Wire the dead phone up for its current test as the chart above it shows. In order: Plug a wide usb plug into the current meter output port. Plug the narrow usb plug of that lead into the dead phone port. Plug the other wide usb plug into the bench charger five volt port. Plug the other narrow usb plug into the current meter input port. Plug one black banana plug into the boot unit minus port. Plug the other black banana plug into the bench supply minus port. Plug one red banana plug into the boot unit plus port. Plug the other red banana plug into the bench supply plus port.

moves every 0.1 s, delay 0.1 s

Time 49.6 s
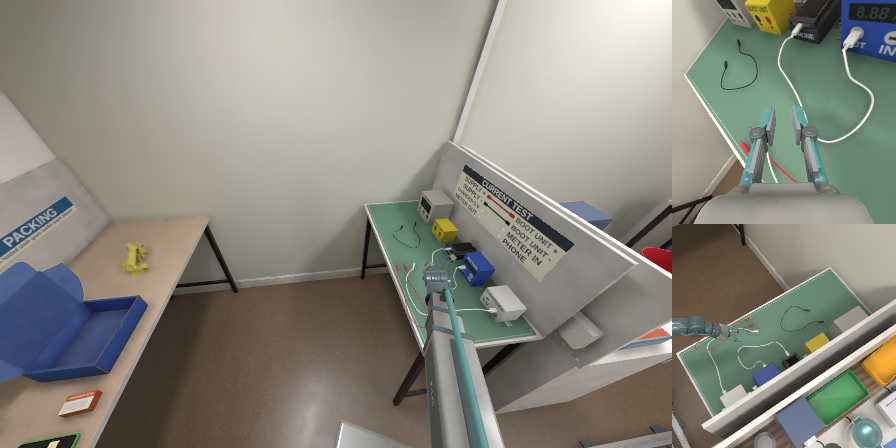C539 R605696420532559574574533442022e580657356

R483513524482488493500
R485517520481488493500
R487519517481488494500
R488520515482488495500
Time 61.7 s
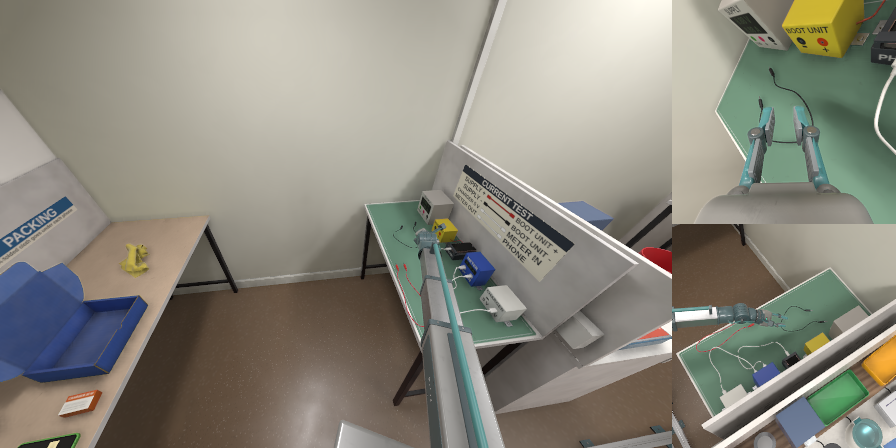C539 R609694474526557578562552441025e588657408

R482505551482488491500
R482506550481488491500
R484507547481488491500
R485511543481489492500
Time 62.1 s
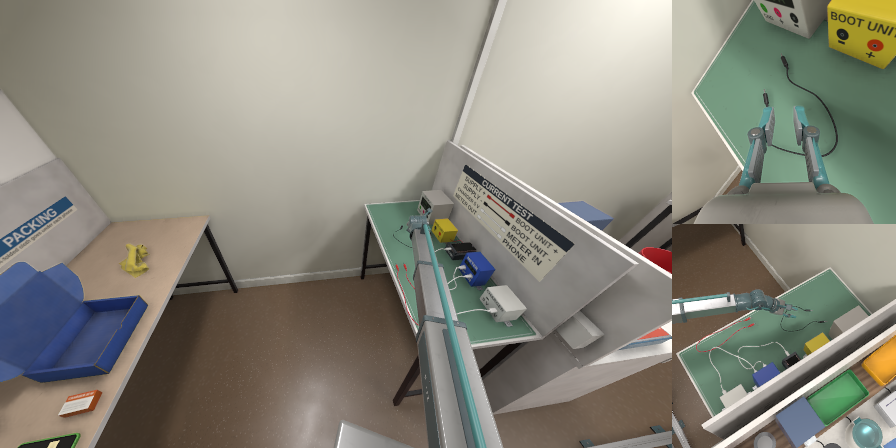C539 R603696491523570567575531442025e585652432

R487517537481489493500
R489521533481489494500
R491524527481489494500
R492524521482490495500
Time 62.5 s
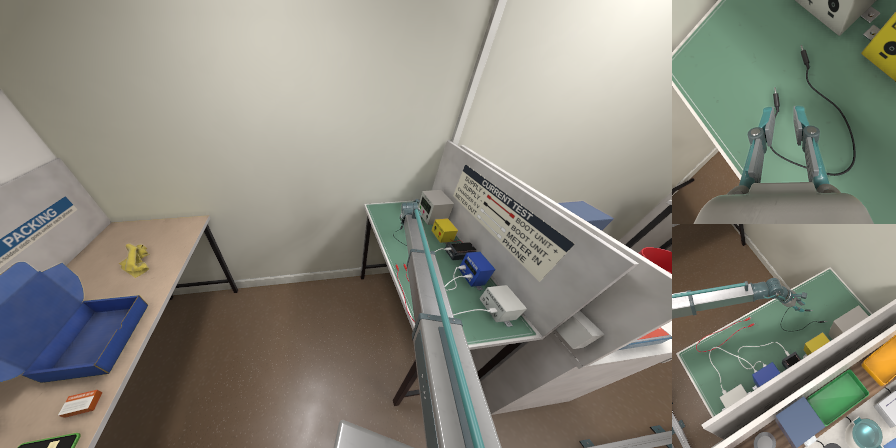C539 R599701504522582553585511448025e582652452

R495519514487493497500
R497511508492496498500
R499505503
hold
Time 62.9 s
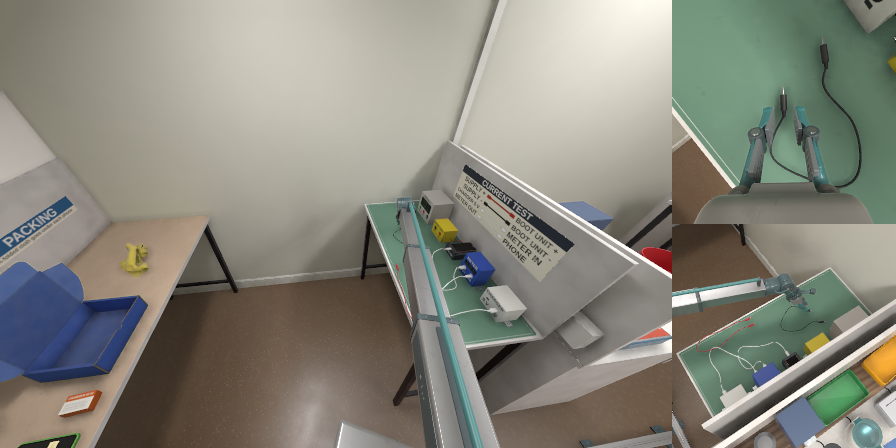C539 R597707509522588542589500454025e581655461

hold
hold
hold
R503509505500502500500
R505518509500504500500
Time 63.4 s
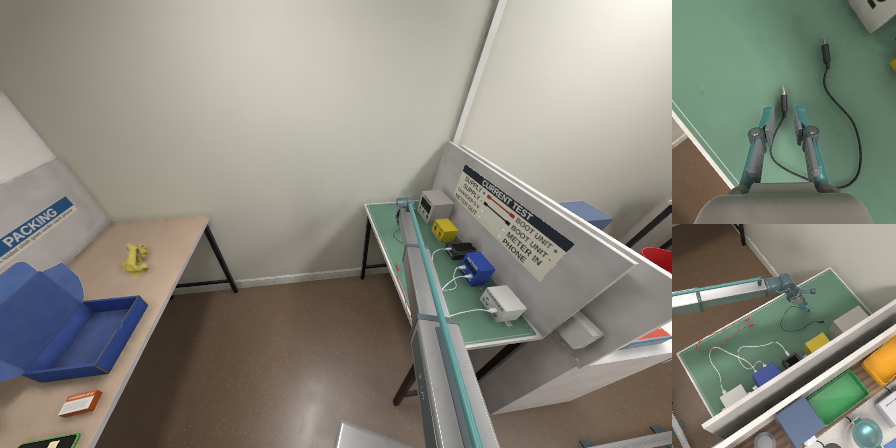C539 R597708509522588542589500454025e581655461

R505523510
R503521506
R501513502
hold
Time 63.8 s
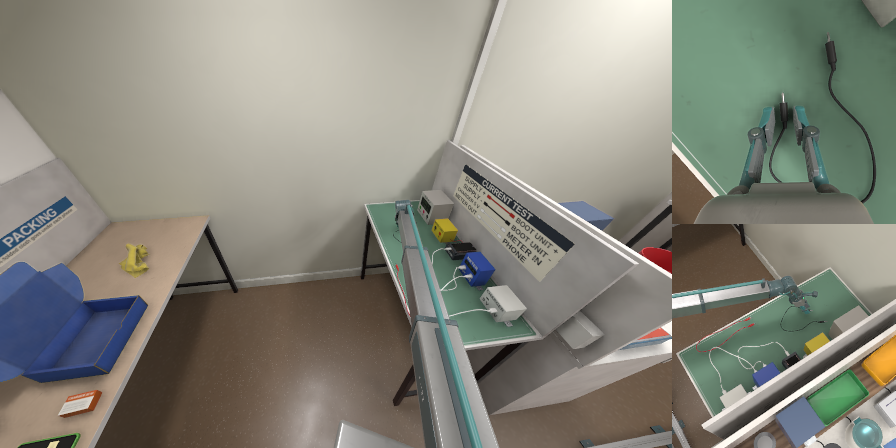C539 R598715512523588541587500451025e582662464

hold
R500501500500500500475
hold
hold
hold
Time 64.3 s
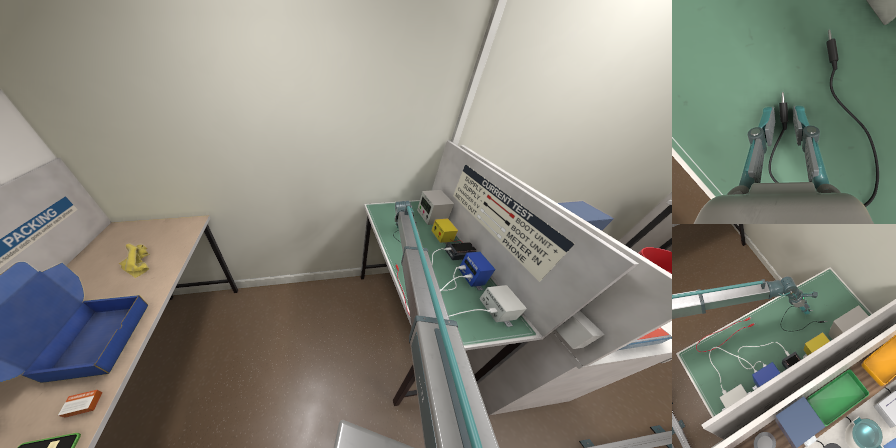C539 R598715512523588541587500451022e582662464

hold
hold
hold
hold
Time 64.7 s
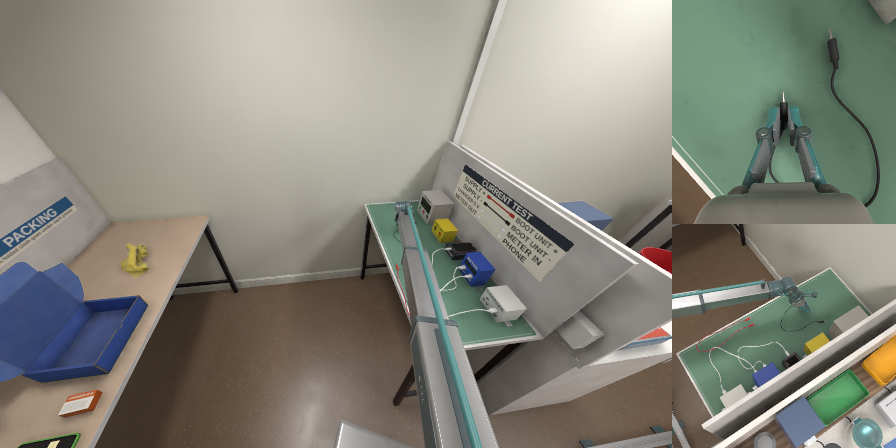C539 R598716512523588541587500451010e582662464

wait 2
R504486499500504501500
R508473497501508502500
R514465495503514503500
R518469491503519503500
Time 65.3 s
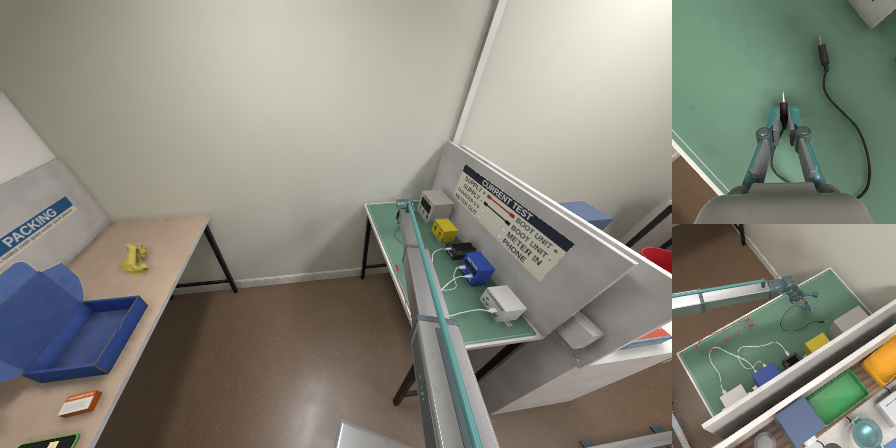C539 R601709511525588540583502445010e583655464

R521477489504522503500
R522482487504524503500
R522488483504524503500
R523493481503524503500
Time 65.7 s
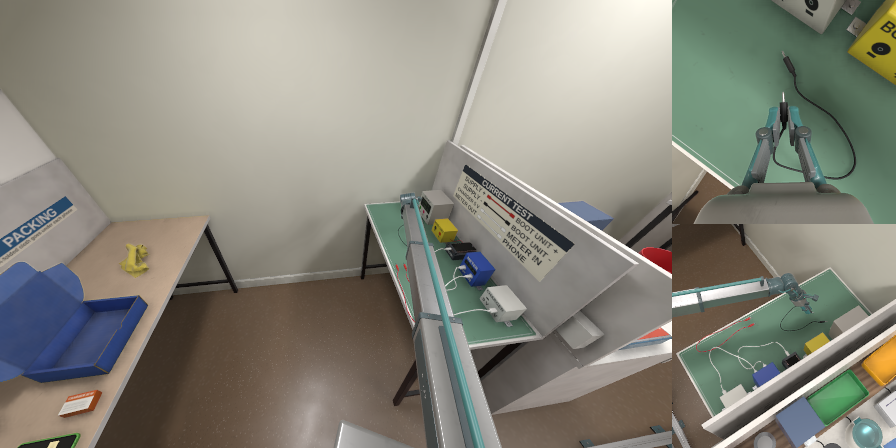C539 R607702507531588537568507427010e585650462

R524499481503523503500
R525502482503524502500
R526506485503524502500
R527509489503524501500
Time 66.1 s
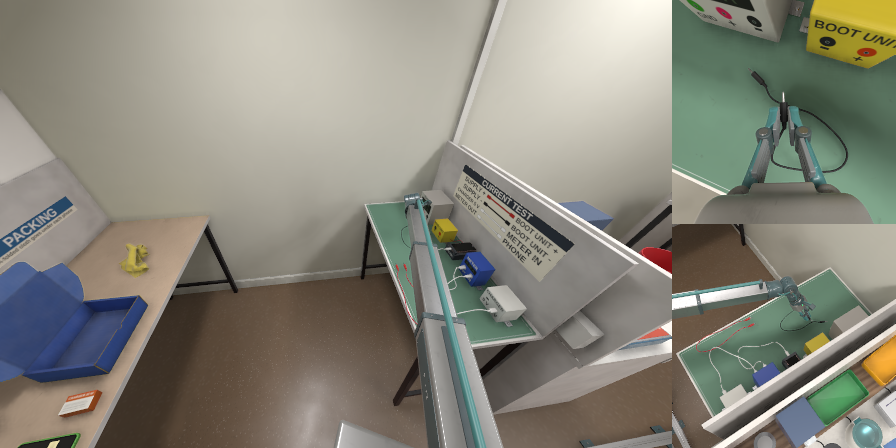C539 R616702500538587530541513410010e590650459

R528511493503524501500
R527512495503522501500
R521509497503516500500
R514505499
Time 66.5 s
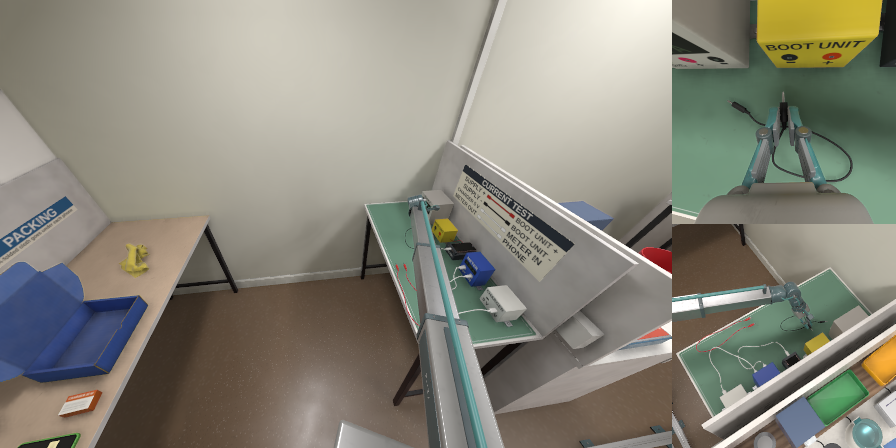C539 R626706498544587522516517403010e595653461

R507501500
hold
R502499500
hold
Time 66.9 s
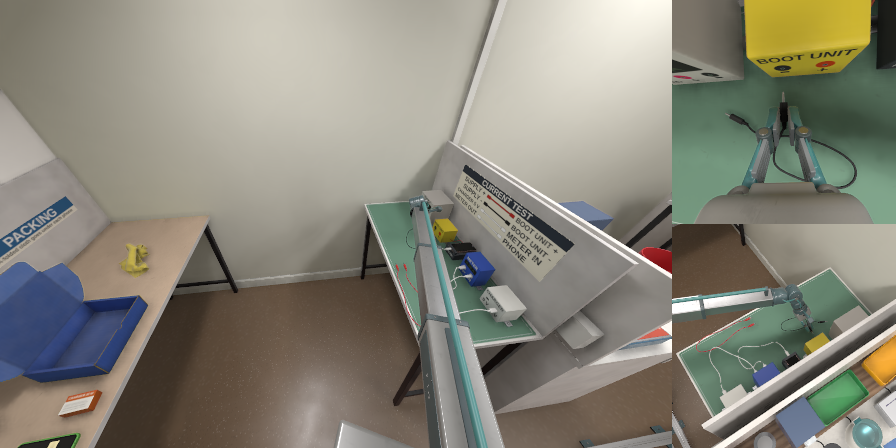C539 R627706498545587522514517403010e597654462

hold
hold
R509500501
R518500503
R523500503
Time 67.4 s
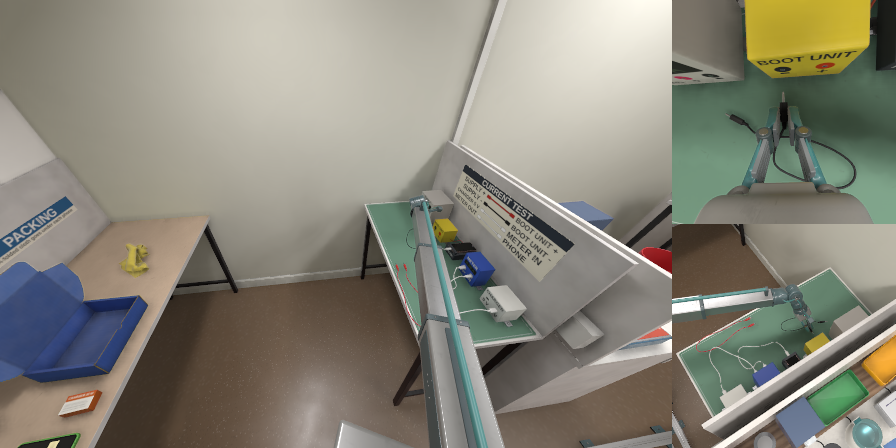C539 R629706498545586522514517403010e599654462

R520500503
R514500502
R512500502
R512500501
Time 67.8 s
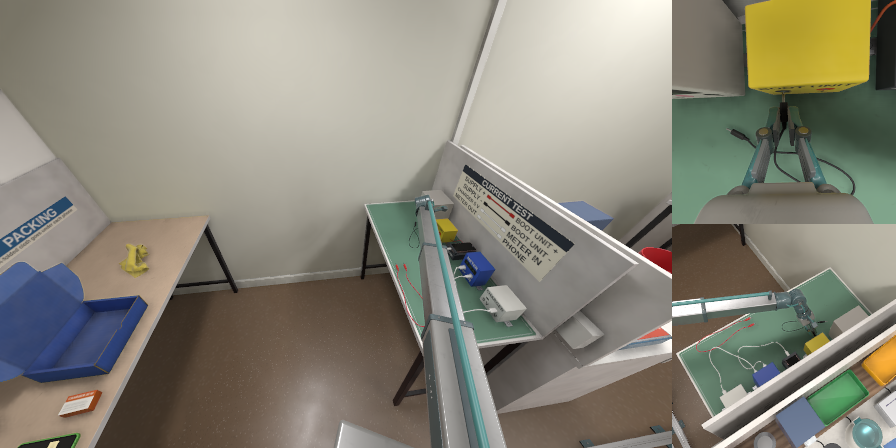C539 R636706499545587522514517403010e604654463

R514500502
R516500502
R517500502
R516500502
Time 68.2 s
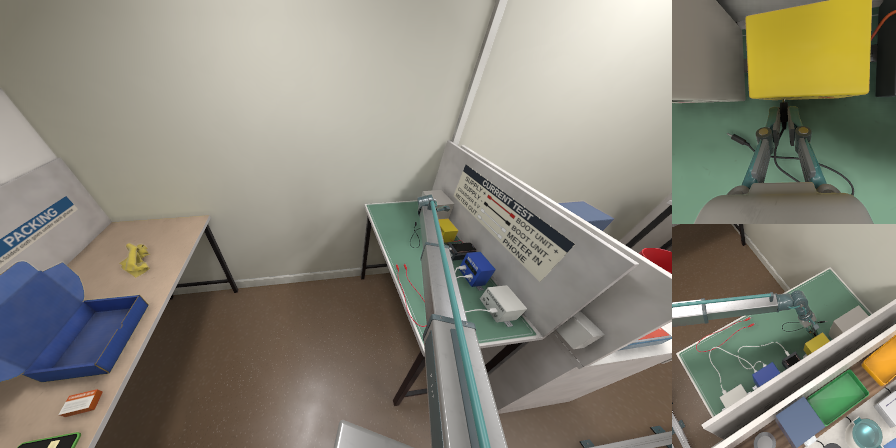C539 R639706500544587522514517402010e608653464

hold
R512500502
hold
hold
R515500502
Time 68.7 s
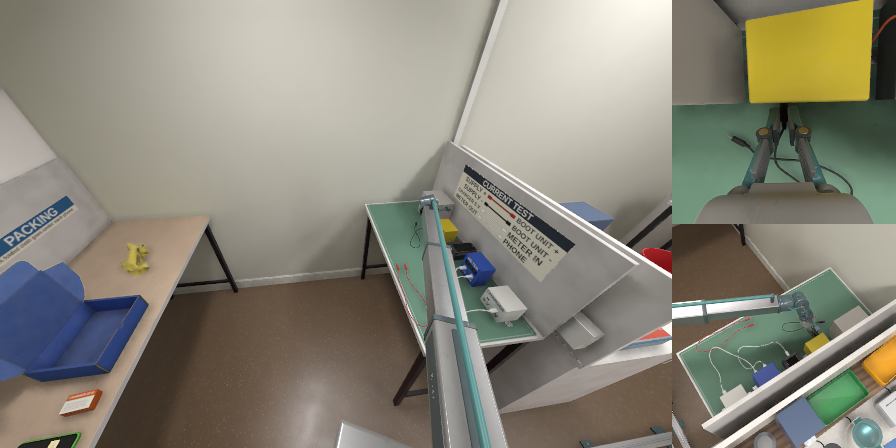C539 R639706500543588522514517402010e609653464

R518500503
hold
hold
hold
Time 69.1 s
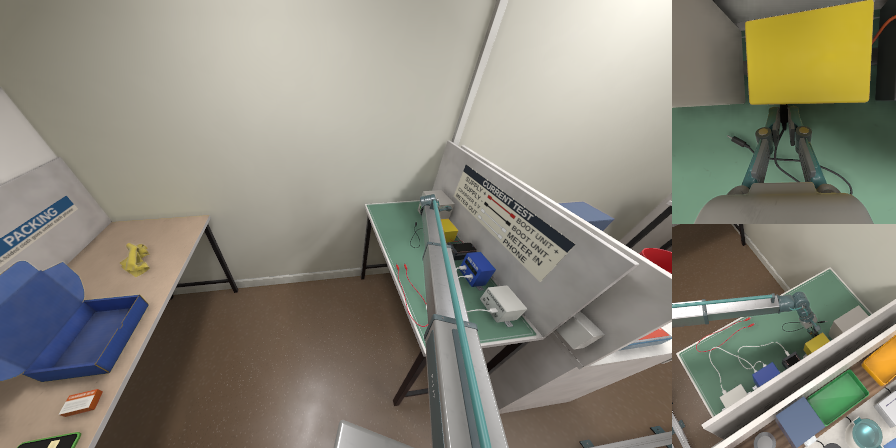C539 R640706500542588521514517402011e610653464

hold
hold
R511500502
R507500501
R502500501
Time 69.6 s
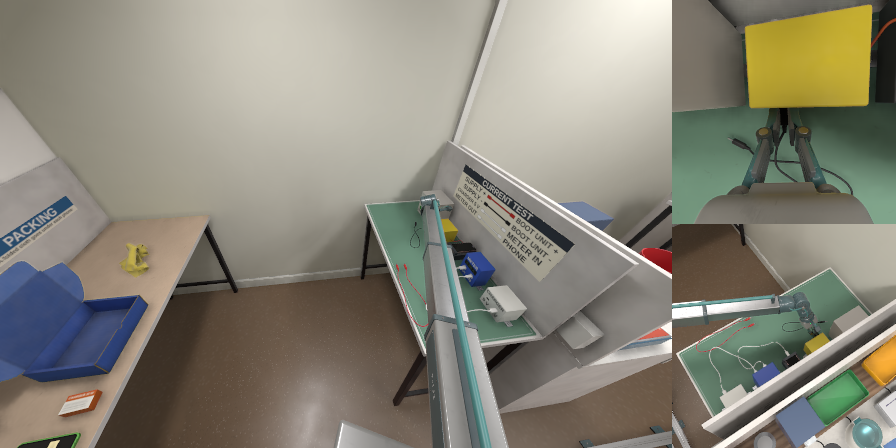C539 R640706500543588521513517402010e610653464

R499500500
hold
hold
R501500499500499499512
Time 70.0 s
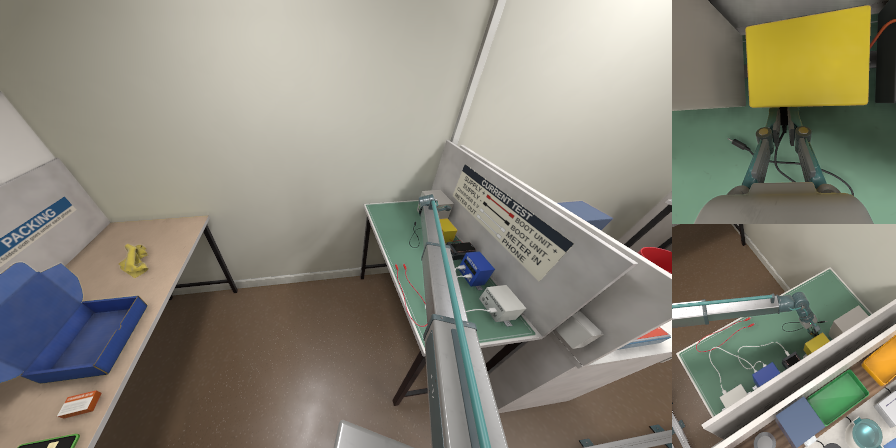C539 R639706500544587522514518403010e607653464

hold
hold
R500500500
hold
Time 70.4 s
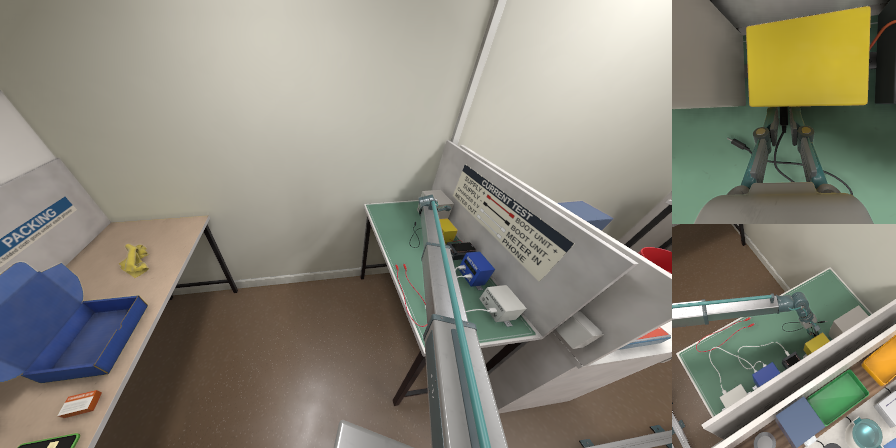C539 R639706500545587522515517403022e607654463

hold
hold
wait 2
R494492498
R487484496
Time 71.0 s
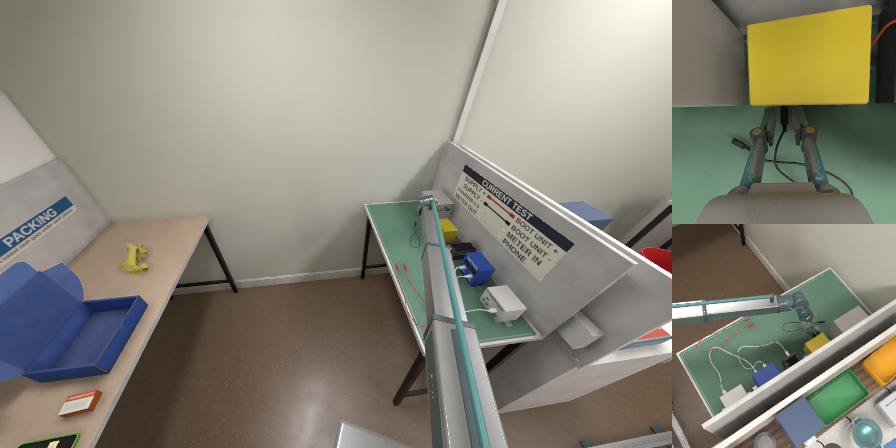C539 R639706500545587522515517403022e607653463

R478476494
R474475493
R480483495
R489491498
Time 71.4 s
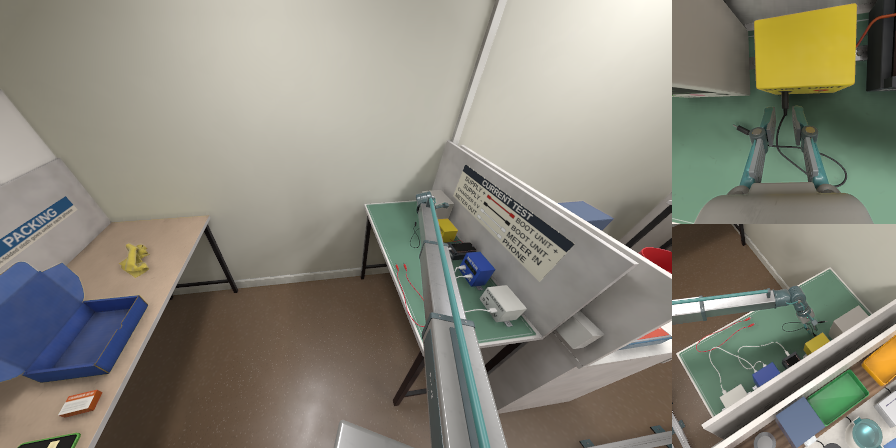C539 R632698498545587522515517403022e600646461

hold
hold
B500499500
B502495503
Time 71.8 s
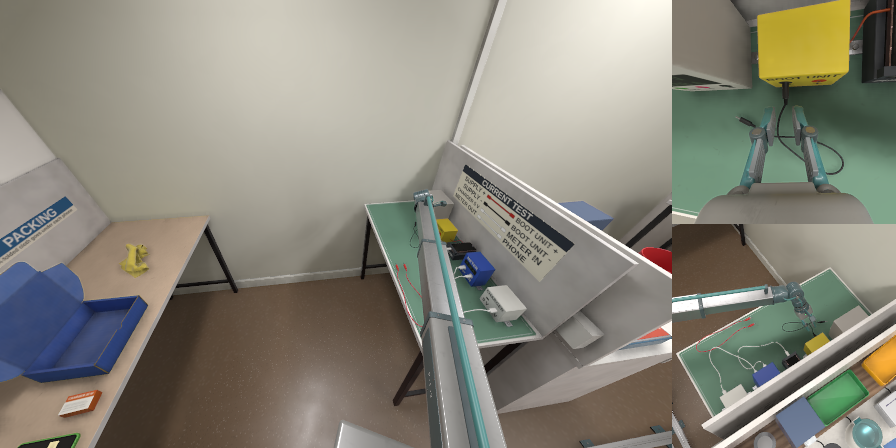C539 R630697498545587522515517403022e599646461

B506486509
B511475516
B516464522
B519455527
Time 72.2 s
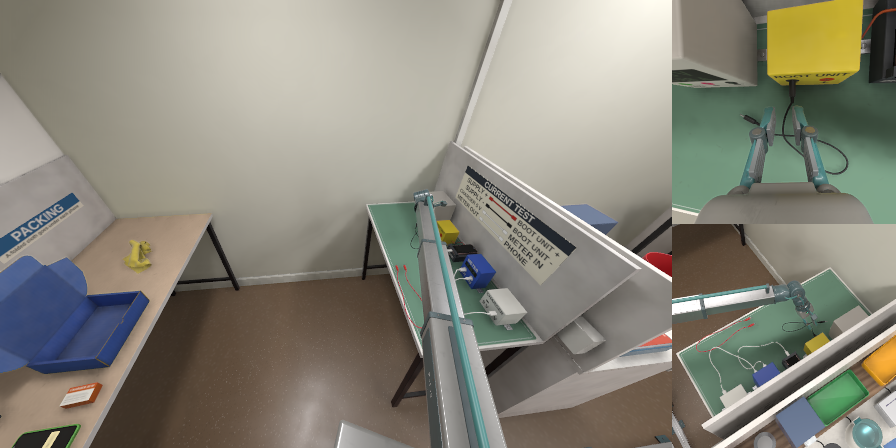C539 R631697498545586522515517403022e600646461

B521448531
B522441535
B523436538
B522433540
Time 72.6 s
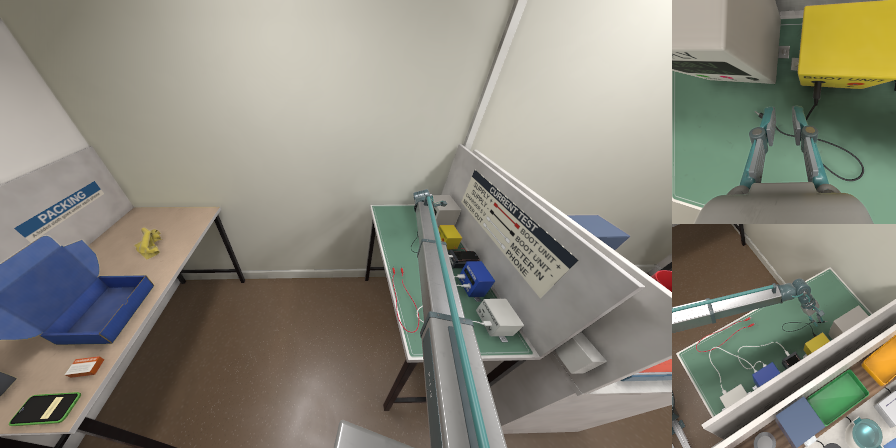C539 R630697498545586522515517403022e600646461

B520432540
B518433540
B515435538
B512440535
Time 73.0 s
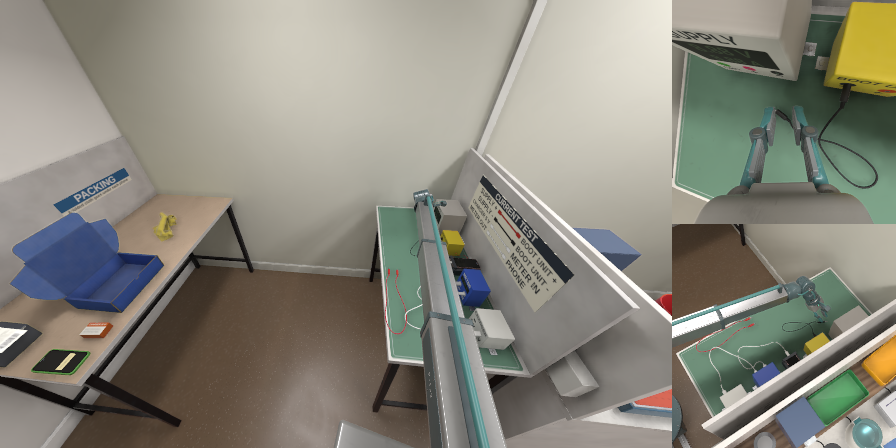C539 R630697498545587522515517403022e599646461

B509447530
B507456525
B505465520
B503476514
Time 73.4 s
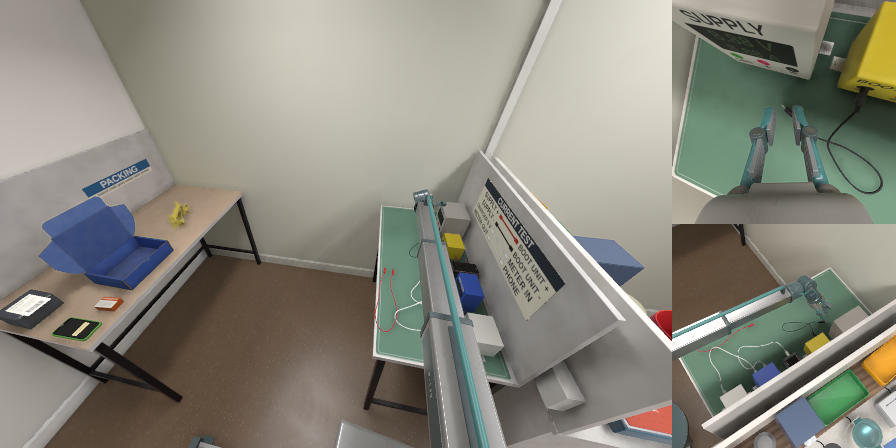C539 R630697498545587522515517403022e599646461

B501488508
hold
hold
hold
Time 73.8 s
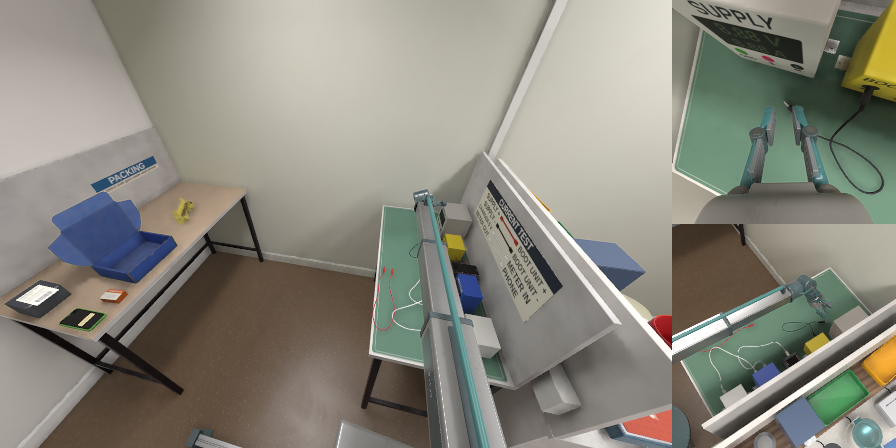C539 R631697498545587522515517403022e600646461

hold
hold
hold
R500500497498493500503
R500500495497486499500
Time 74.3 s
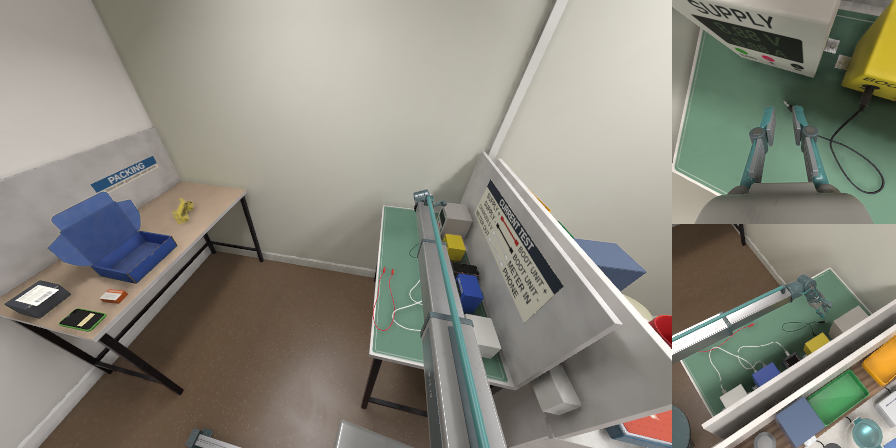C539 R630697498545587522515517403022e599646461

R499501493496480499500
R499503494496479499500
R499506495495479499500
R500509496495479498500
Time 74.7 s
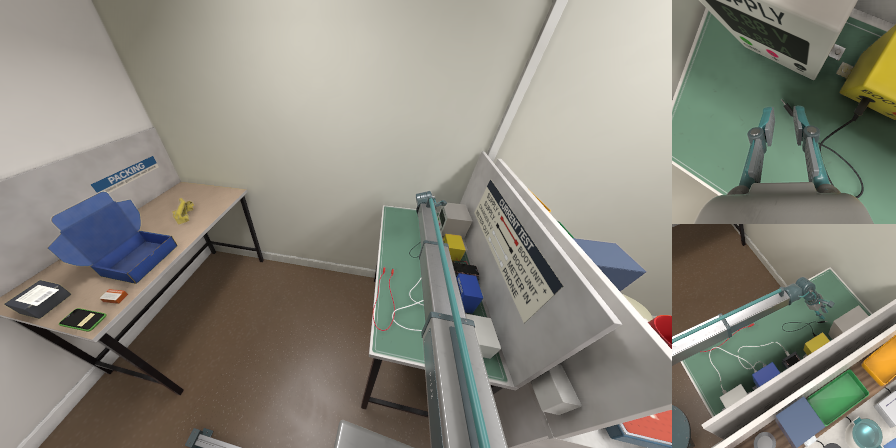C539 R630697496540587528536513408025e602646455

R500511497495479498500
R500514498496479498500
R500515498496479498500
R499516498496479497500
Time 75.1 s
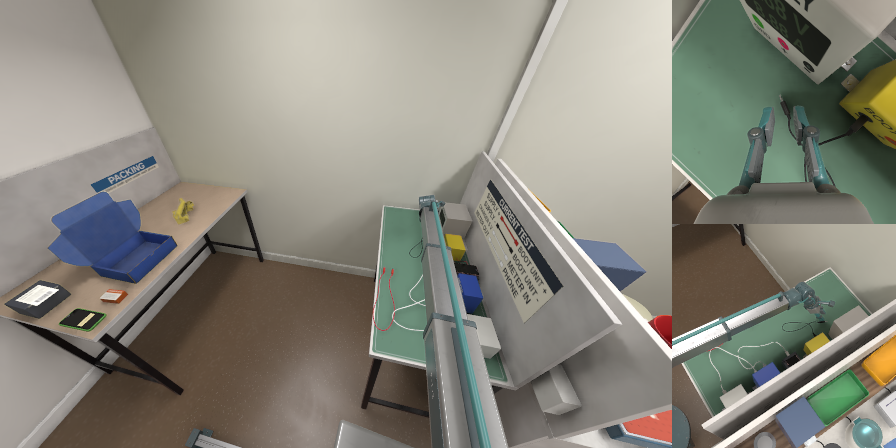C539 R630701495535588532558506419025e604650452

R499515499497480497500
R499514499497482497500
R500510499498487498500
R500506499499492499500
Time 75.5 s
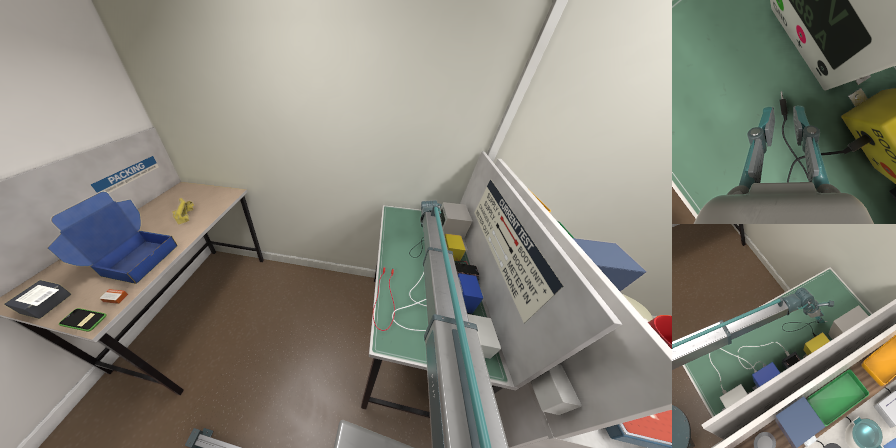C539 R630707494530588536576501435025e606654450

hold
hold
hold
hold
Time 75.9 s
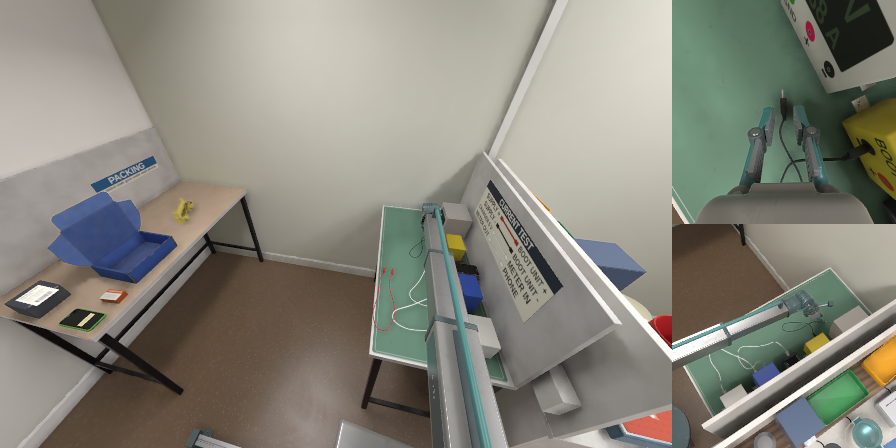C539 R630708494529588537579500438025e607654449

hold
R502510503
R503519506
R504524507
R503521505
R501512502
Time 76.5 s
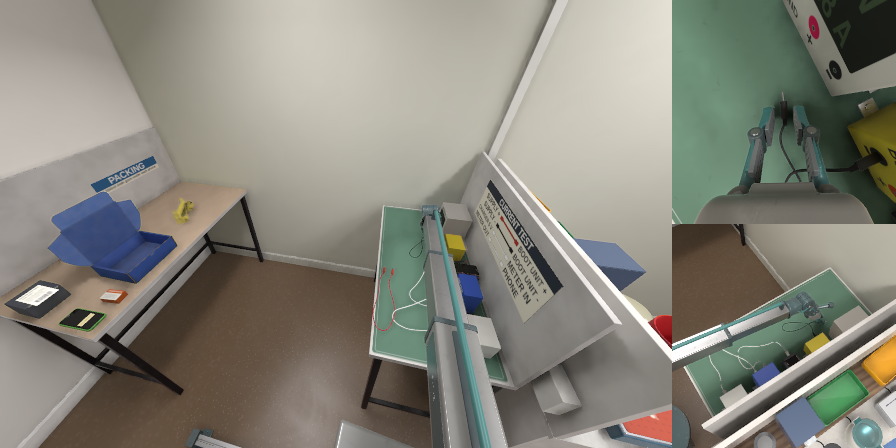C539 R631713496529588537579500438025e608660451

hold
R500501500
R500501500499500499475
hold
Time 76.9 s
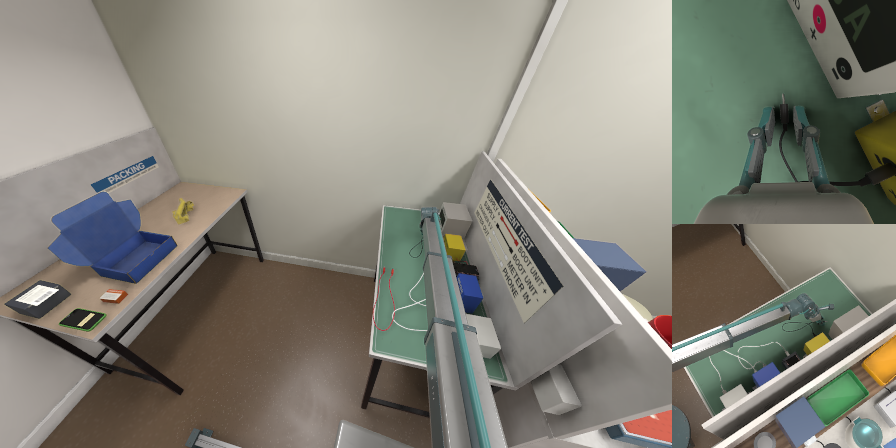C539 R631715496529588537579500438025e608662451

hold
R501500500500500500500
R501500500
hold
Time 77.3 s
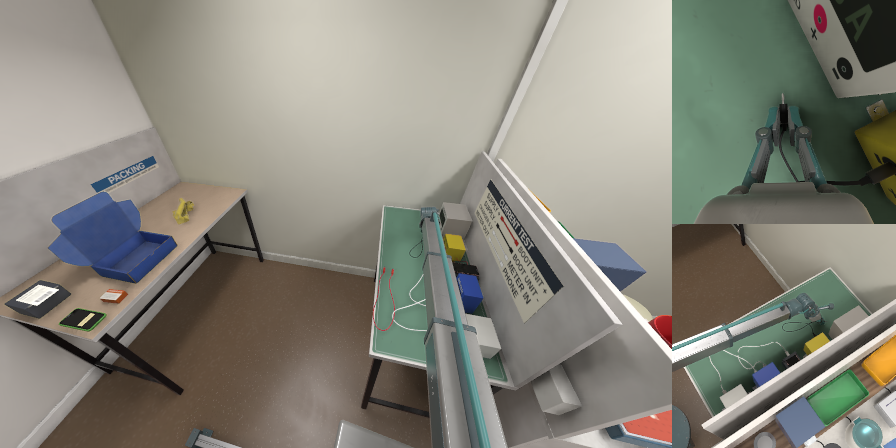C539 R631716496529588537579499438010e608662451

hold
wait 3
R498489501501504501500
R497480502501509502500
R495477504502515503500
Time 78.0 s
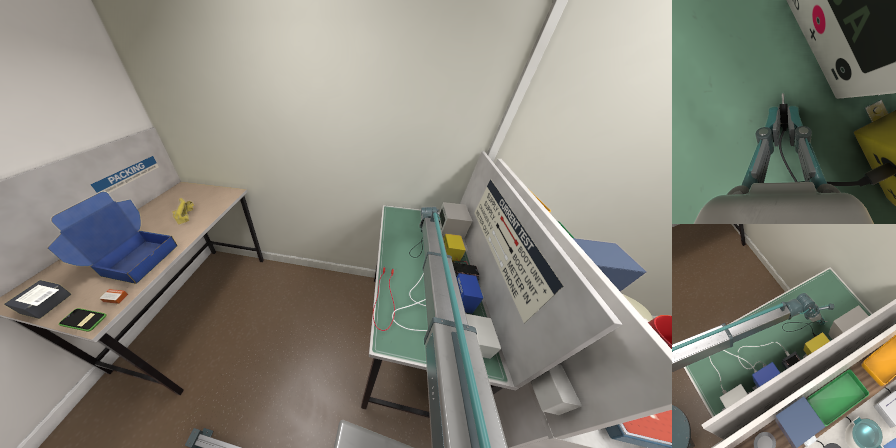C539 R631714496530588537577500437010e607659452

R494484505502518503500
R493492506502520503500
R493495506502521503500
R495495505503522503500
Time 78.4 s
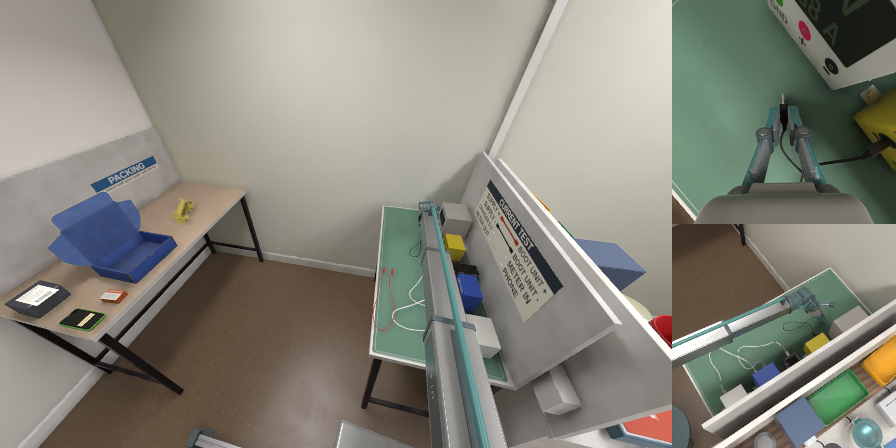C539 R629709498534589532562505422010e603655456

R497495504504522503500
R498496504504522502500
R499496503504522501500
R501497503504522501500
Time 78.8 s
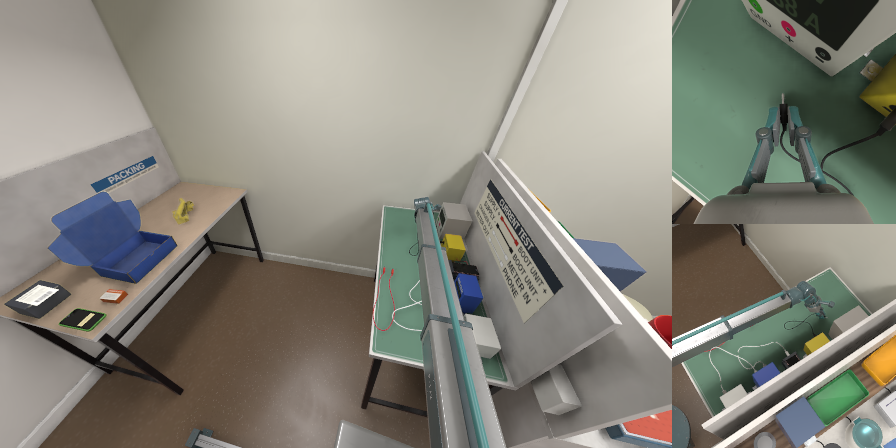C539 R628707499538589526539510409010e600654461

R504497502504522501500
R506498501505521500500
R507498500505521500500
R508499500505521499500
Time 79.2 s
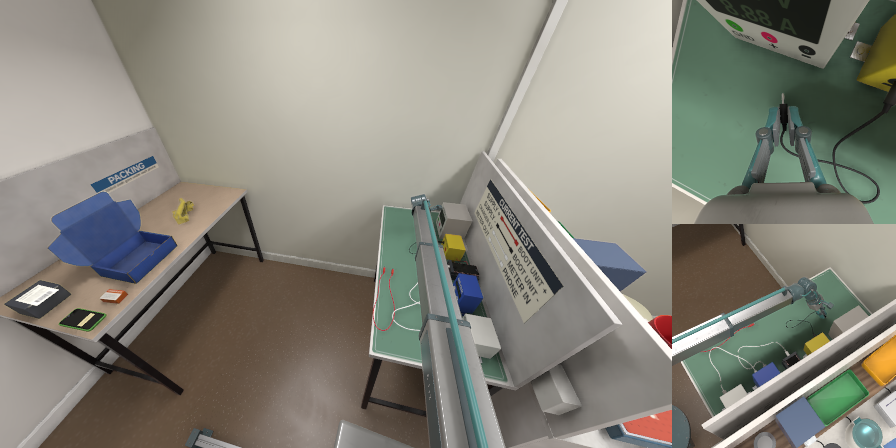C539 R629706500544588520515515402010e598654465

R509499500505522499500
R510499500505522499500
R509500500505520499500
R509500499504514499500
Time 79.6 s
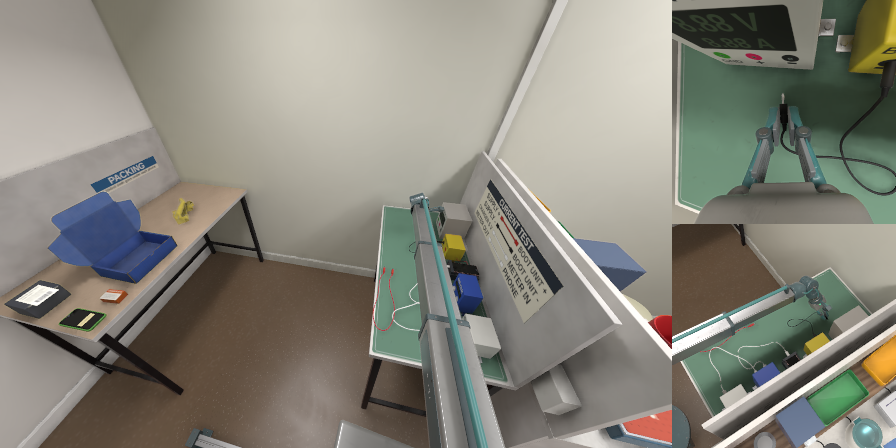C539 R632706500549586513489521403010e599654469

R507500499
R506500499
hold
R502500500
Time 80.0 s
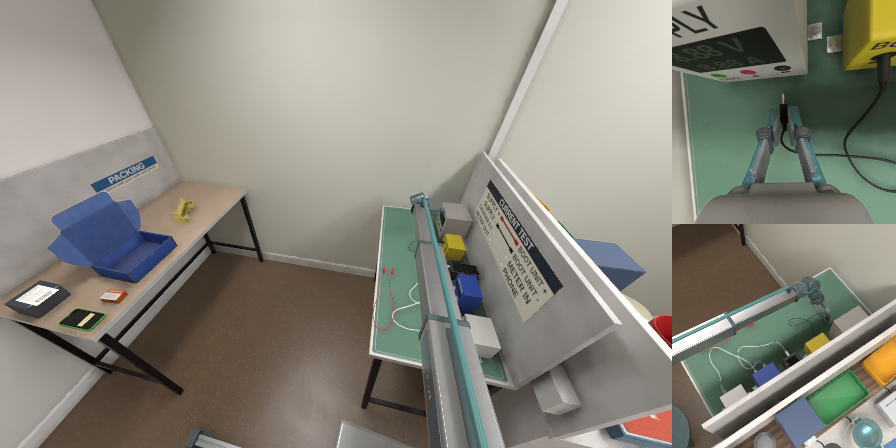C539 R634706500551586511480524405010e600654469

hold
hold
R510500498
R518500496
R523500495
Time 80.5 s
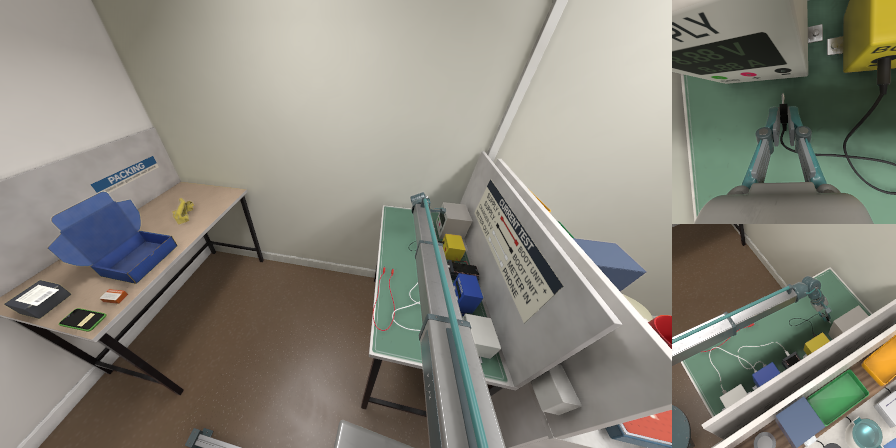C539 R636706499551585511481524405010e603654469

R519500495
R515499496
R514499497
R514500497
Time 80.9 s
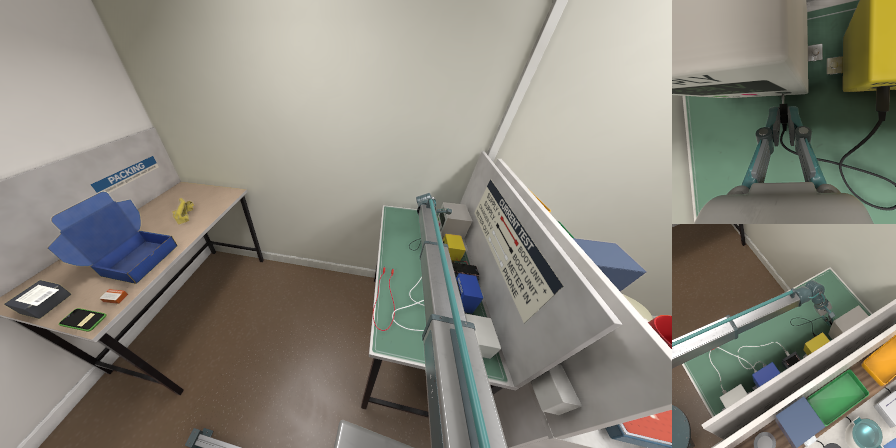C539 R642706498550586511481524405010e608654467

R515500497
R516500497
R518500497
R517500497500501498500
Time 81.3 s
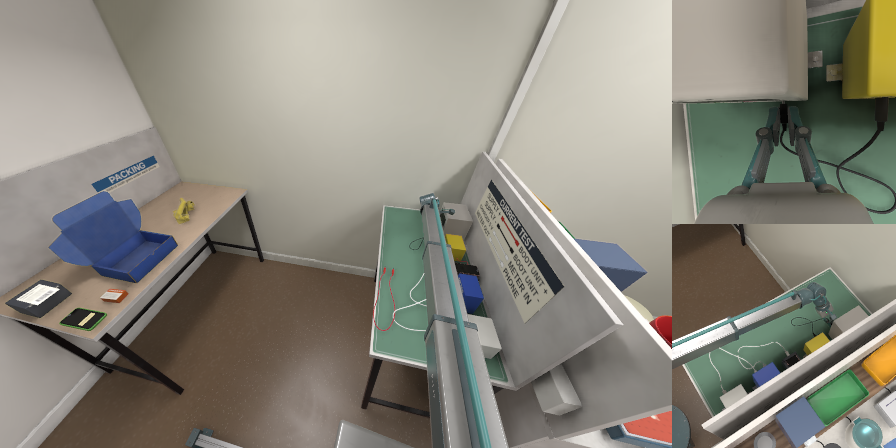C539 R646706497549586511481524405010e612654467

hold
hold
hold
R517500497
R520500496
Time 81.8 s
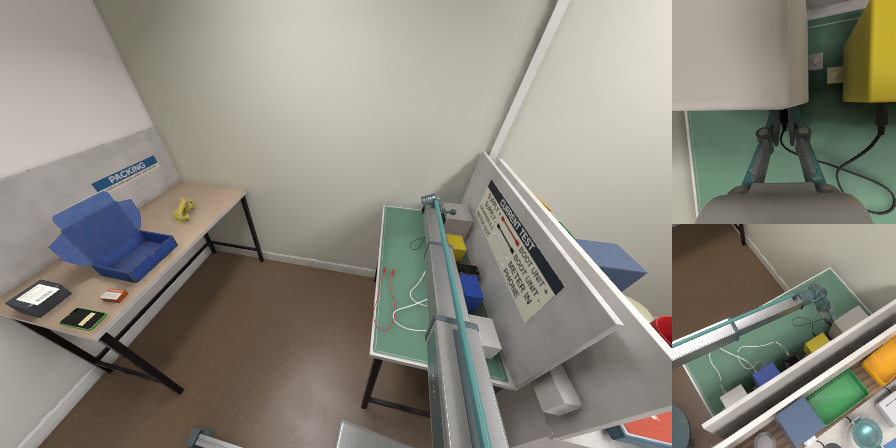C539 R646706497549587512480524405010e612654466

R521500496
hold
hold
R513500498
R508500499
